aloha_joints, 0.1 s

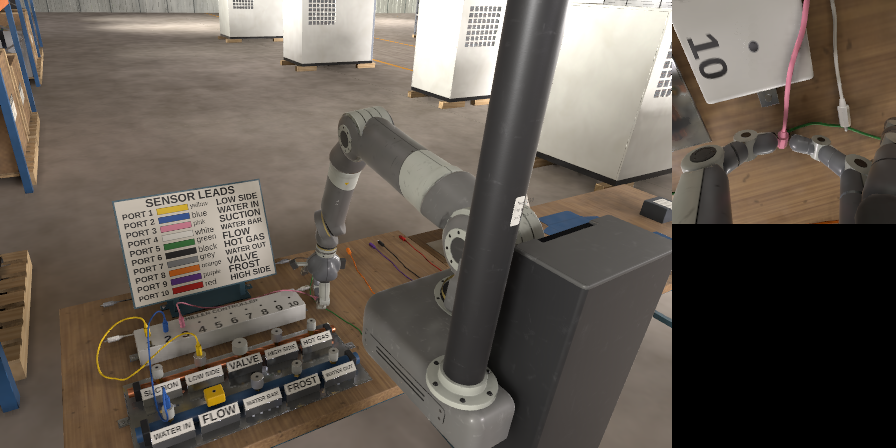R joints 3 75 -7 76 17 30 -14, 695 -57 17, 10 6 -99, 94 -33 7, 13, tips 0 -20 158, 30 125 157, 0 17 160, -30 124 157. Torso joints 983. Base. Camera -364 541 898, 76 -47 -45, -51 -86 3
[0.046, 1.305, -0.114, 1.324, 0.291, 0.526, -0.248, 0.09, 0.000, -0.020, 0.158, 0.030, 0.125, 0.157, 0.000, 0.017, 0.160, -0.030, 0.124, 0.157, 0.983, 0.000, 0.000, 0.000]

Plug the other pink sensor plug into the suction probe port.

[0.046, 1.305, -0.114, 1.324, 0.291, 0.526, -0.248, 0.04, 0.000, -0.018, 0.158, 0.030, 0.125, 0.157, 0.000, 0.012, 0.160, -0.030, 0.125, 0.157, 0.983, 0.000, 0.000, 0.000]
